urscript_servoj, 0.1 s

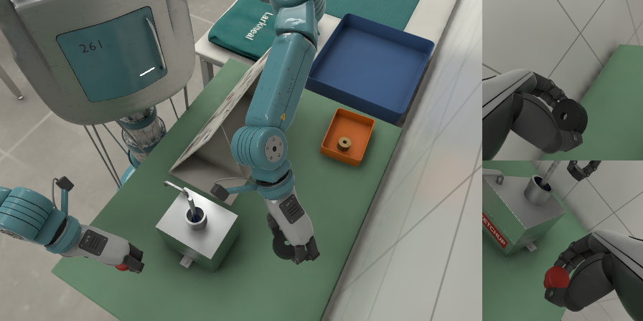R joints 47 42 -51 101 58 -62 1, 498 -165 112, 0 0 -100, 72 70 0, 31, tips 16 25 124, 24 71 125, 6 71 125. L joints 98 17 -114 70 63 -58 80, 637 130 165, 0 0 -100, -98 -22 0, 46, tips 15 -19 124, 24 -80 126, 6 -80 125. Torso joints 400. Base. Camera 798 -51 840, -46 24 -85, 48 88 -1
servoj([0.8195, 0.7371, -0.8899, 1.7673, 1.0128, -1.0803, 0.0123]) # right
rq_move(174) # right
set_thumb([0.016, 0.025, 0.124]) # right
set_index([0.024, 0.071, 0.125]) # right
set_middle([0.006, 0.071, 0.125]) # right
servoj([1.7054, 0.2995, -1.9886, 1.2145, 1.1024, -1.0078, 1.3969]) # left
rq_move(134) # left
set_thumb([0.015, -0.019, 0.124]) # left
set_index([0.024, -0.080, 0.126]) # left
set_middle([0.006, -0.080, 0.125]) # left
set_torso([0.400])
set_base([0.000, 0.000, 0.0000])

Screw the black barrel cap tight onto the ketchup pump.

servoj([0.8192, 0.7355, -0.8911, 1.7639, 1.0139, -1.0800, 0.0105]) # right
rq_move(214) # right
set_thumb([0.019, 0.058, 0.111]) # right
set_index([0.022, 0.052, 0.120]) # right
set_middle([0.006, 0.053, 0.118]) # right
servoj([1.7889, 0.2695, -1.9558, 1.2303, 1.1685, -1.1746, 1.4876]) # left
rq_move(173) # left
set_thumb([0.019, -0.058, 0.111]) # left
set_index([0.022, -0.060, 0.122]) # left
set_middle([0.006, -0.061, 0.120]) # left
set_torso([0.401])
